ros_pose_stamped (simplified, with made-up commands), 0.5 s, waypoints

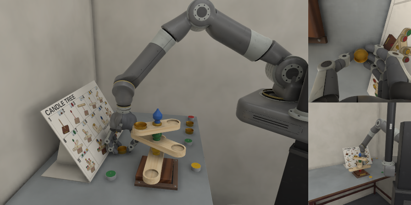R 509 440 24, 3 2 -100, 78 63 3, 38, tips 0 -27 174, 30 25 176, 0 33 178, -30 24 176. Base. Camera -168 933 544, 66 -66 -34, -70 -71 3
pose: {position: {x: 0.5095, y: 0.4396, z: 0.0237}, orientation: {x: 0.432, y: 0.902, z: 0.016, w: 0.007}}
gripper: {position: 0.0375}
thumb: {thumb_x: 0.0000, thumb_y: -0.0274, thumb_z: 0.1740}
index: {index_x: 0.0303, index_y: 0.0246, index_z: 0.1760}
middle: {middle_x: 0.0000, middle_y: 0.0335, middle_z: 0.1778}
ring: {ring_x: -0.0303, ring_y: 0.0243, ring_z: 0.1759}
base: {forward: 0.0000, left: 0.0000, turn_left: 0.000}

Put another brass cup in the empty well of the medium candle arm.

pose: {position: {x: 0.5095, y: 0.4397, z: 0.0471}, orientation: {x: 0.428, y: 0.904, z: 0.017, w: 0.007}}
gripper: {position: 0.0238}
thumb: {thumb_x: 0.0000, thumb_y: -0.0288, thumb_z: 0.1751}
index: {index_x: 0.0303, index_y: 0.0265, index_z: 0.1780}
middle: {middle_x: 0.0000, middle_y: 0.0260, middle_z: 0.1777}
ring: {ring_x: -0.0303, ring_y: 0.0264, ring_z: 0.1778}
base: {forward: -0.0001, left: 0.0000, turn_left: 0.000}
